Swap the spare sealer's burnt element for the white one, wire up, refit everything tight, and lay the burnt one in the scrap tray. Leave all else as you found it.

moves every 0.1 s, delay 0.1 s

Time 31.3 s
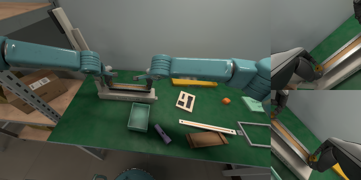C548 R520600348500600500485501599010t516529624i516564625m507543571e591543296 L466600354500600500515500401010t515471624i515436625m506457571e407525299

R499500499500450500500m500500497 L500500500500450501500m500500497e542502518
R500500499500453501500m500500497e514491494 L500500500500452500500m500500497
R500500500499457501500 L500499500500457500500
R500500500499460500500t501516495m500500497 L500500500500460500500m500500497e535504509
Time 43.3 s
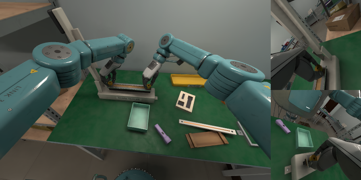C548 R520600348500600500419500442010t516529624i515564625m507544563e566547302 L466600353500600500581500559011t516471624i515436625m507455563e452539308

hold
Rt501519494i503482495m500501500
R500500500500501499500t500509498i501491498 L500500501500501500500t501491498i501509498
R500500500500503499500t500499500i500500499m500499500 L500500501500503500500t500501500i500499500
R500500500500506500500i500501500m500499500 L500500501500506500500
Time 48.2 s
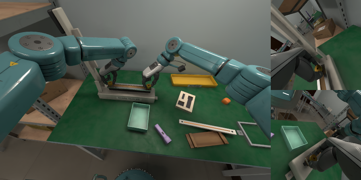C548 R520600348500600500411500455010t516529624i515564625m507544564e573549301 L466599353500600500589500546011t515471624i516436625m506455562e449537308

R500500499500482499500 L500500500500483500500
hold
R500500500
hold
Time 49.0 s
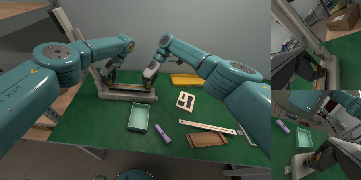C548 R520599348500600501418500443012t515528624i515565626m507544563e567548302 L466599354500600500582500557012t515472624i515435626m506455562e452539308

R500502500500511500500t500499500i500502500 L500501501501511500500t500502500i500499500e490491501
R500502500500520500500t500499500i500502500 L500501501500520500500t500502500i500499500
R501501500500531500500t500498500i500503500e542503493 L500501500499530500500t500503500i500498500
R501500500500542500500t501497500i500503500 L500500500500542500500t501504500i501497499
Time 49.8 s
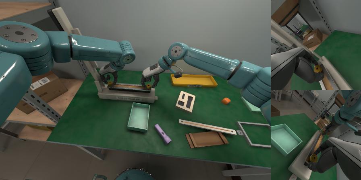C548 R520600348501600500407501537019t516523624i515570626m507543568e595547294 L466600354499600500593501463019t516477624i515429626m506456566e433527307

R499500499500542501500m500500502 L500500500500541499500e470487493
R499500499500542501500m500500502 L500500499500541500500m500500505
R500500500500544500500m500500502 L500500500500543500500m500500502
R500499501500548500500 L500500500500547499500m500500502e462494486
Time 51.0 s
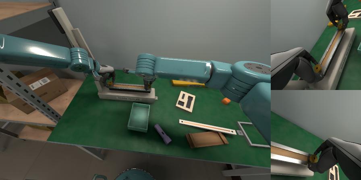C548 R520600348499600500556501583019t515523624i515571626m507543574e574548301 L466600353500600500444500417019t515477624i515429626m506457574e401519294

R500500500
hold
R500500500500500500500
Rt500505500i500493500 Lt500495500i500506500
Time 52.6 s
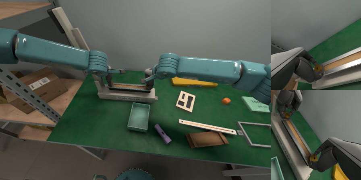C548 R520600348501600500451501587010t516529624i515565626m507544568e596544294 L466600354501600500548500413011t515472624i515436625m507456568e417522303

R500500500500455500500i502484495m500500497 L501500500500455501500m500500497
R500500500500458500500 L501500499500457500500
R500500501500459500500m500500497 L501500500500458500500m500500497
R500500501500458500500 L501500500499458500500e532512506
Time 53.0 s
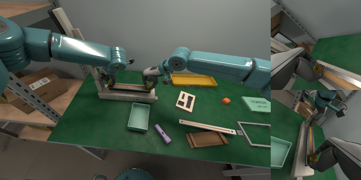C548 R520600348501600500409501542010t516528624i515564626m507544565e596545294 L466600354500600501591500459011t514472624i515436625m507456565e431527307

R500500500499455500500 L501501500499456500500
R500500500500451500500m500501499 L501500500500453500500m500499499
R500501500500451500500 L501500500500452500500
R500501500500454500500 L501500500500455500500
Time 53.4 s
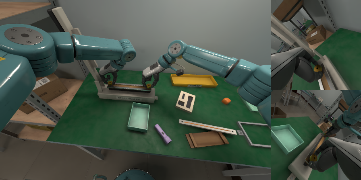C548 R520600348501600500401501484011t516528624i515564626m507544563e581549299 L466599353500600500599500517011t514472624i515436625m507456563e444534308

R500500500500460500500 L501500500500461500500
R500500500500476500500 L501500500500477500500
L501501500500492500500
hold
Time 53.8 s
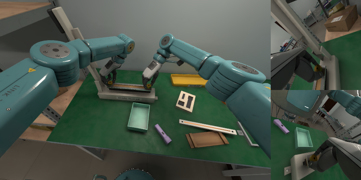C548 R520600348499600499419499442011t516528624i515564625m507545563e565548302 L466599353500600500581500558011t515472624i515436625m507455563e452539307

R501500500501500499500t500509498i502490497
Rt499505499i501493499
hold
Ri501493498m500500501
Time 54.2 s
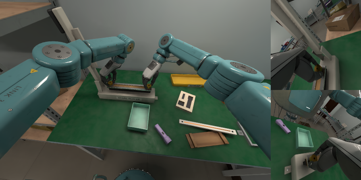C548 R520600348500600500419500441012t516527624i515564626m507545563e566548302 L466600353500600500581500558011t515472624i515436625m507455563e452539308

hold
R501501501
hold
hold
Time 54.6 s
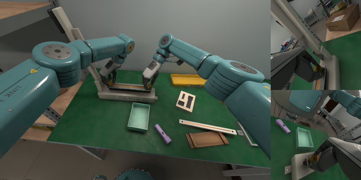C548 R520600348500600500419500441012t515527624i515564626m507545564e566548302 L466600353500600500581500558011t515472624i515436625m507455563e452539308

R501500500
R501498500 L500497501
R501496501t501507498i501492498 L500495501
R501494501 L501494500
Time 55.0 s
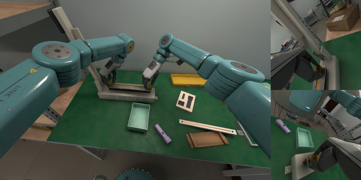C548 R520599348500600500419500442012t515528624i515565626m507545564e566547302 L466599353500600500581500558011t515472624i515436625m507455563e452539308

R501494500t501508498i501490497m500500499 L501494500
R501494500t501509498i502489497 L500494500
R500495500t501511498i502487497 L500495500
R500497500t500512497i502486496 L500497500
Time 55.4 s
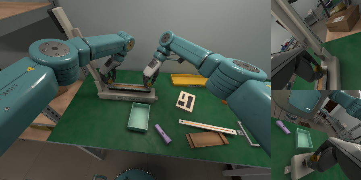C548 R520597348500600500419500442012t516527624i515564626m507545563e566546302 L466596353500600500581500558011t515472624i515436625m507455563e452537308

Rt500508498i501491498
Rt500506498i501494498
Rm500500501
hold
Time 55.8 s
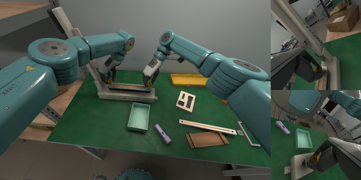C548 R520597348500600500419500442012t516527624i515564625m507545563e567546302 L466596353500600500581500558011t515472624i515436625m507455563e452537308

Rt500507499
hold
R499499500
hold
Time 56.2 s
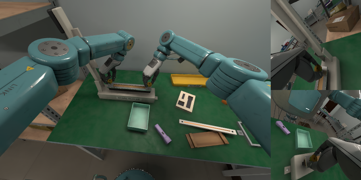C548 R520596348500600500419500442012t516527624i515564625m507545564e566546302 L466596353500600500581500558011t515472624i515436625m507455563e452537308

hold
hold
R501500498500502500500 L500500497500501500500
R503500495500504500500 L499500493500504500500e487491501
R506500490500508500500 L498499487500508500500e479483501
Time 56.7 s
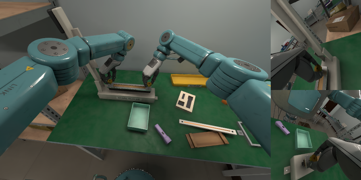C548 R520596347500600500417500444012t516527624i515564625m507545564e570547301 L466596352500600500583500556011t515472624i515436625m507455563e449536308

R508500485500511500500 L498499480500511500500e474479500
R510500480500515500500 L497499472499514500500e470480499
R512499478500517500500e549501484 L496499468499517500500e469481497
R512499476500519500500t500508498i501492498 L497499466500519500500e476476495
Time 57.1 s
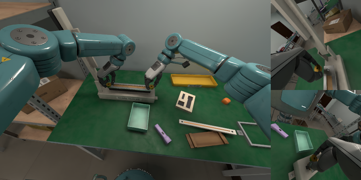C548 R524596339501600501407501462012t516527624i515564625m507545564e589548296 L465596342500600501592500538011t515472624i515436625m507455563e437527307

R512499475499519501500t500510498i501490498 L497499465500520499500e485465492
R512500474499519501500t501511497i502489497m500500499e524503489 L496499465499519500500e493462490
R512500475500519501500t501512497i502487497e535498477 L494499465498519500500e497464489
R511501477500519501500t501513496i502486496 L492499466499519500500e498465487
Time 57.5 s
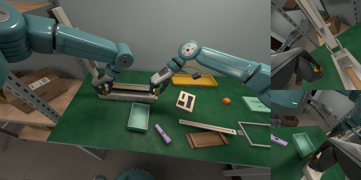C548 R529597331501600500401501486011t516528624i515564626m507544563e605549287 L464597329500600501599500514011t515472624i515436625m507455563e433513304

R511505478499519501500t501514496i502485495 L490501466499519500500e499470487
R509507483500519500500 L489500468499519500500e500471486
R507510485500519500500 L488502470499519500500e506471485
R506514488499519500500 L489507474499519500500e518471484
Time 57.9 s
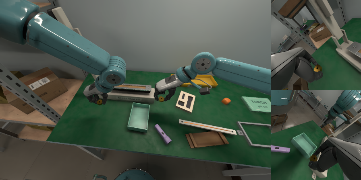C548 R533599321500600500402500518011t516528624i515564625m507544563e616547279 L459597313501600500598500482011t515472624i515436625m507455563e433499298

R505516492499518500500 L492512481500518500500e538469481
R503514496500513500500t501512497i502488497 L495511489500513501500e535479486
R501509498500508501500t500510497i501490497 L498507496499508501500e518493494
R500507499500505500500t500506499i501494499 L505511494496508500500e485519514
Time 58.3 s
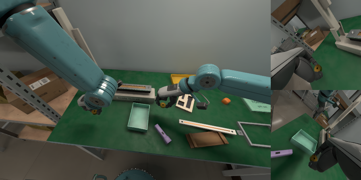C548 R535605319500600500407500536011t516528624i515564626m507544563e619549275 L456600308500600500593500464011t515472624i515436625m507455563e445491292

R500506500500505500500 L509513492495510499500e440562534
R499506500500505500500m499500501 L500508499501505499500e415591533
R499507500500505500500i501493498 L489504506505500500500e437572514
R500507499500505500500 L491505504503501500500e471536502
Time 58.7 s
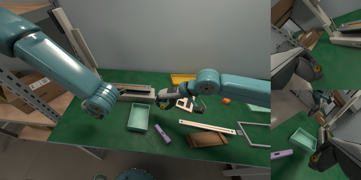C548 R535608319500600500410500544012t516527624i515565626m506544563e620550274 L457605307500600499590499456011t515472624i515436625m507455563e420519302

R502510499500508500500 L499511500501507500500e492517501
R501520499500513500500 L500524499500513500500e499521503
R499524501500516500500 L499531501500516500500e496528503
R499522500500516500500 L500529500500516500500e493530502
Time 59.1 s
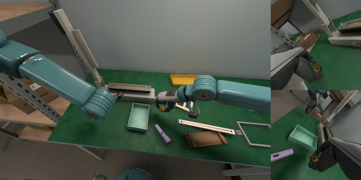C548 R535615319500600500419500558012t516527624i515564626m506544564e619554273 L456614307500600499581500442011t515472624i515436625m507455563e417528303

R500518500500514500500 L500523499501513500500e492526500
R501514500500509500500 L500518499501509500500e494520499
R500511500500505500500 L500513500500505500500e495516498
R500510499 L500510500e496512499
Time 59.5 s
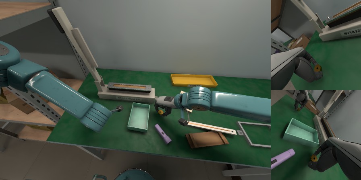C548 R535622319500600499428500570012t516527624i515564626m506544564e618559273 L456621307500600500572500430011t515472624i515436625m507455563e414537303

R500507500 L500507500e497510499
R500504500 L500504500
R500501500
hold
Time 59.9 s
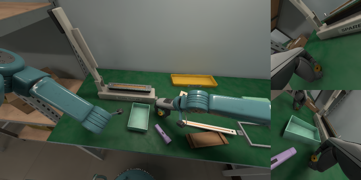C548 R535623319500600500428500570012t516527624i515564625m506544564e617560272 L456623307500600500572500430011t515472624i515436625m507455563e414540303

hold
Rt500504499i500497499 Lt501493499i501508498
Rt500501500i500499500 Lt500499500i500501500
Rt500499500i500501500 Lt500501500i500499500
Rt500498500i500502500 Lt500501500i500498500
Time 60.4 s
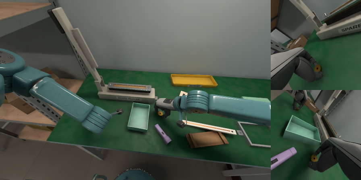C548 R535623319500600500428500570013t516526625i515565626m506544564e618560272 L456623307500600500572500430013t515473624i515435626m507455563e414540303

Rt500498500i500503500 Lt500501500i500498500
Rt500498500i500504500 Lt500502500i500497500
Rt500492500i500511500m500499503 Lt501508500i500490500m500501504
Ri500512500m500498504 Li500488500m500501507
